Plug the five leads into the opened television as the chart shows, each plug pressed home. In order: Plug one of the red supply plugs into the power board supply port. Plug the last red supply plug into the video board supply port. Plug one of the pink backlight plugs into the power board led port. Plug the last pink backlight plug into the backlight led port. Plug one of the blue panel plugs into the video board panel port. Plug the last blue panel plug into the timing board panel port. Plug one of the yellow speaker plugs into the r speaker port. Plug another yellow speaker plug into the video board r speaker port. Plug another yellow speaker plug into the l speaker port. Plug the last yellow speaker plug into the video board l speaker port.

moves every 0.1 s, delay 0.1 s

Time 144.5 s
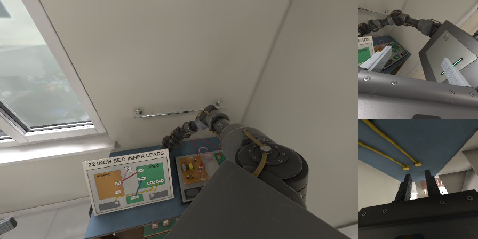C537 R460684387429567477531500405029e539589368 L433563253586507551549462422110e367597164 E454538

R481508493
R481510494
R483512494
R486514496
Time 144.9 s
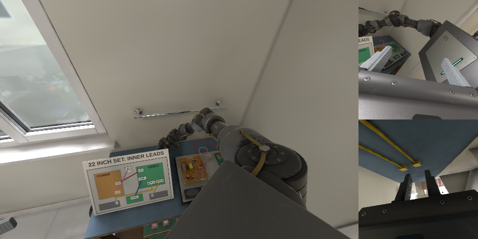C537 R453688385429567477531500405029e533594366 L433563253586507551549462422110e367597164 E454538

R490514497
R494514497
R497511499
R498508499
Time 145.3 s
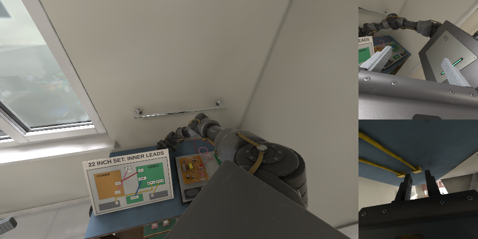C537 R450694384429567477531500405029e528599363 L433563253586507551550462422110e367597164 E454538

R499504500
R500502500
hold
hold
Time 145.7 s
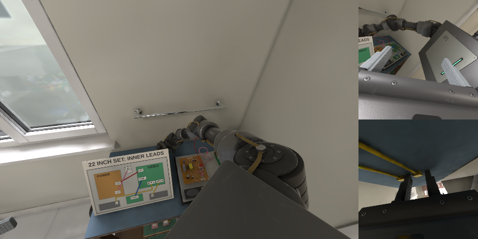C537 R449695384429567477531500405029e527600362 L433563253586507551549462422110e367597164 E454538

hold
R500500500500500500471
hold
hold
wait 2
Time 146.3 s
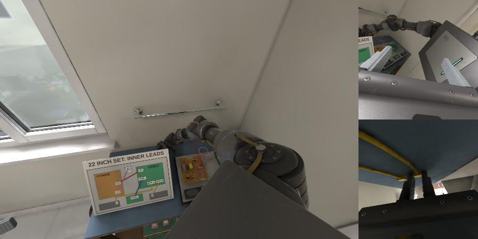C537 R449695384429567477531500405016e527601362 L433563253586507551549462422110e367597164 E454538

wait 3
R500498500 L500498500
R500491500e500490501 L500491500e500491500
R500482500e501481501 L500482500e500483500
R500474500e502474502 L500475499e499476501
R501474499e503474503 L501474499e499477502
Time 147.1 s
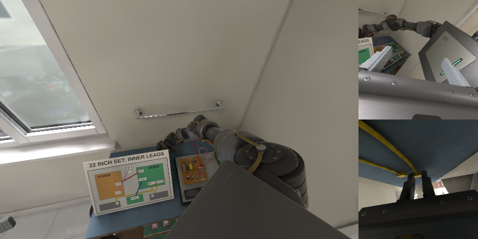C537 R449694384429567477531500405016e528599362 L433562253586507551549462422110e367596164 E454538

R500475500e501475502 L501476500e499478501
R500478500e500478500 L500478500e500478500
R500480500e499480499 L499480500e501479499
R500484500e498484496 L500484500e502481498
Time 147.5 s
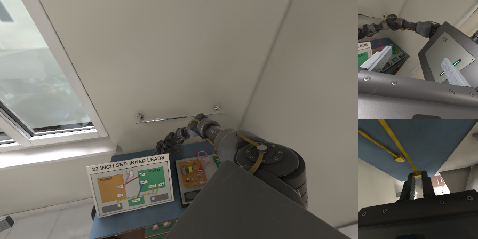C537 R449693384429567477531500405016e528597363 L433561253586507551549462422110e366595165 E454538

Re497492496 L501492500e503488498
hold
hold
hold
